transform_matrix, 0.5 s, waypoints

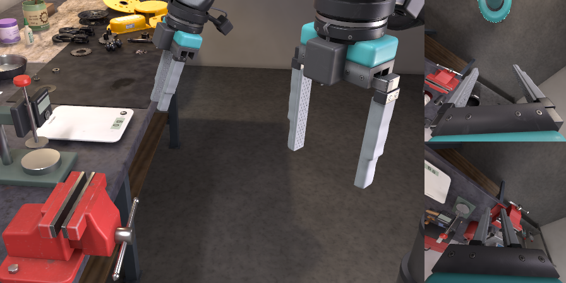R 366 -419 1131, 28 -17 -94, 21 97 -11, 23. L 400 -32 1223, 0 0 -100, 0 100 0, 80. Camera 753 202 1491, -54 -66 -53, -77 63 0
right matrix: -0.935 0.214 0.284 0.366 0.170 0.970 -0.172 -0.419 -0.312 -0.112 -0.943 1.131; gripper: 0.023
left matrix: -1.000 0.000 -0.001 0.400 0.000 1.000 0.000 -0.032 0.001 0.000 -1.000 1.223; gripper: 0.080

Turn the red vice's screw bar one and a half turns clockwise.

right matrix: -0.743 0.434 0.509 0.393 0.266 0.890 -0.370 -0.392 -0.614 -0.139 -0.777 1.071; gripper: 0.001
left matrix: -1.000 -0.001 -0.001 0.399 -0.001 1.000 0.000 -0.032 0.001 0.000 -1.000 1.223
